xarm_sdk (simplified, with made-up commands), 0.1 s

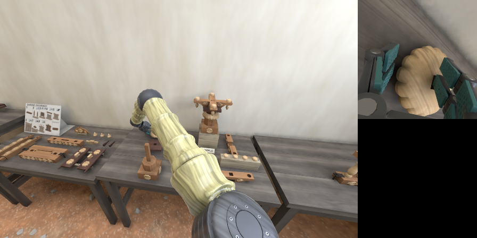R 842 -796 33, -4 -63 -77, -72 -51 46, 66. Base. Head -58 31. Camera 99 -78 754, 46 -73 -51, -85 -53 0
arm.set_servo_cartesian([842.2, -795.9, 32.9, 149.1, -25.9, -40.0])
arm.set_gripper_position(499)
base.move(0.0, 0.0, 0.0)
head.move(-57.9, 30.6)

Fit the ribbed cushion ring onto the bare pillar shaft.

arm.set_servo_cartesian([842.2, -795.4, 33.7, 148.9, -26.4, -40.0])
arm.set_gripper_position(195)
head.move(-57.8, 30.6)
